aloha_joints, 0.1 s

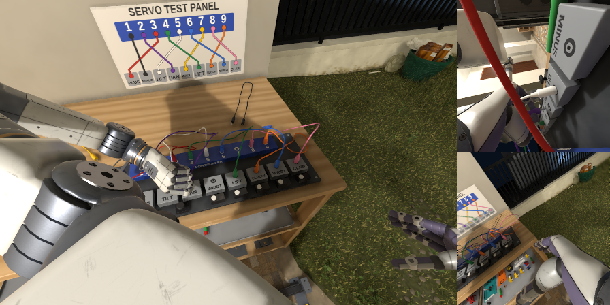R joints 14 67 -25 128 -91 40 -129, 426 -143 106, -21 82 -53, 98 15 -15, 96, tips 15 -12 123, 21 106 124, 4 106 125, -13 107 122, -28 104 102. L joints 36 117 -88 131 -1 45 -24, 266 307 63, 73 -42 -54, 48 88 -4, 1, tips 17 -34 107, 18 -56 109, 7 -45 63, -10 -43 56, -22 -42 50. Torso joints 617. Base. Head 40 50. Camera 109 49 524, 49 41 -77, 64 -77 0
[0.632, 2.039, -1.543, 2.291, -0.009, 0.793, -0.425, 0.01, 0.017, -0.034, 0.107, 0.018, -0.056, 0.109, 0.007, -0.045, 0.063, -0.010, -0.043, 0.056, -0.022, -0.042, 0.050, 0.241, 1.170, -0.428, 2.227, -1.591, 0.705, -2.259, 1.00, 0.015, -0.012, 0.123, 0.021, 0.106, 0.124, 0.004, 0.106, 0.125, -0.013, 0.107, 0.122, -0.028, 0.104, 0.102, 0.617, 0.000, 0.000, 0.000, 0.696, 0.874]

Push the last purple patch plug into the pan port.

[0.633, 2.036, -1.551, 2.287, -0.008, 0.793, -0.433, 0.00, 0.018, -0.041, 0.103, 0.020, -0.049, 0.105, 0.007, -0.045, 0.063, -0.010, -0.043, 0.056, -0.022, -0.042, 0.050, 0.241, 1.170, -0.428, 2.227, -1.591, 0.705, -2.259, 1.00, 0.015, -0.012, 0.123, 0.021, 0.106, 0.124, 0.004, 0.106, 0.125, -0.013, 0.107, 0.122, -0.028, 0.104, 0.102, 0.617, 0.000, 0.000, 0.000, 0.694, 0.873]
